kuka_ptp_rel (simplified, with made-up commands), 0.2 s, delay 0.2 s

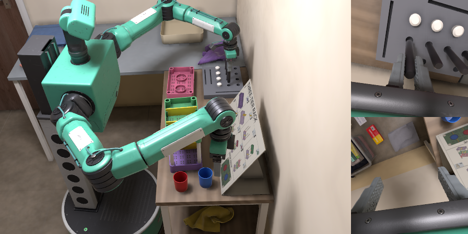R joints 114 52 -96 80 -78 105 -147, 636 -395 339, -1 0 -100, 6 100 -1, 88. L joints 100 56 -104 87 95 -85 41, 640 405 141, 0 0 -100, -20 98 0, 15. Torso joints 568. Base. Camera 677 -1195 1269, -15 72 -67, 99 15 -7

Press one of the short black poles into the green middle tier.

R: PTP_REL {A1 0.07, A2 -0.08, A3 0.03, A4 -0.08, A5 0.03, A6 0.10, A7 0.00}
L: PTP_REL {A1 3.25, A2 -2.05, A3 0.85, A4 1.36, A5 2.30, A6 -3.02, A7 3.50}
L: GRIP(0.0)
SET_torso({t1 -1.0})
